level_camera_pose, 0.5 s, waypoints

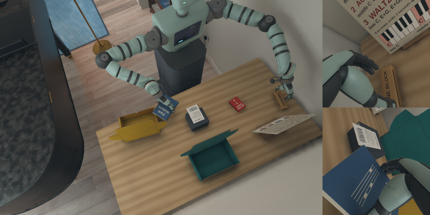R -92 1129 483, -7 99 -13, 82 -2 -57, 81, tips 13 -18 99, 18 95 100, 3 94 102. L 623 1132 538, -6 99 12, -63 -12 77, 63, tips 12 -1 104, 18 -77 105, 3 -77 105. Base. Camera 1250, -10 92 39, 99 11 0
R477782371493599487582498443081t500500500i500500500m500500500 L656783385494599512437488577063t500500500i500500500m500500500 B500500500

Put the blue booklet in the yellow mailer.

R450784360489599492555500416081t498518505i500485504m500486502 L659786383493600501414493550064
